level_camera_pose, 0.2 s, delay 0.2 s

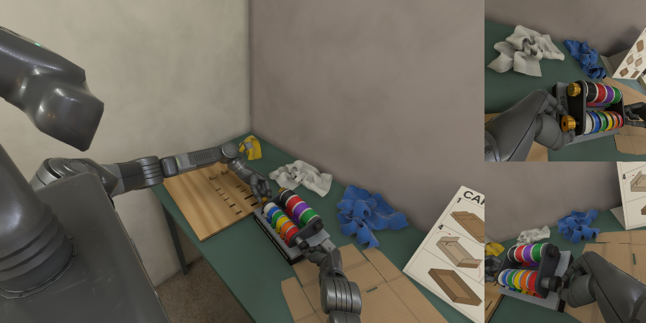R 180 666 439, -49 57 66, 86 18 49, 4, tips 15 34 125, 15 61 126, 6 44 74, -10 40 66, -21 39 59. L 61 662 650, 23 45 -86, -77 -45 -44, 15, tips 15 -26 124, 15 -68 126, 6 -45 62, -10 -43 56, -22 -42 51. Base. Camera 741, -2 60 80, 100 3 0
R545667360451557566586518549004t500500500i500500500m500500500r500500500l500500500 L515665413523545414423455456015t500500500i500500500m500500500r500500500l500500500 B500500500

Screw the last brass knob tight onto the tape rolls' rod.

R544667362451557566586518549003l500500499 L517665410519540411428444459000t502480494i503520494l501501501
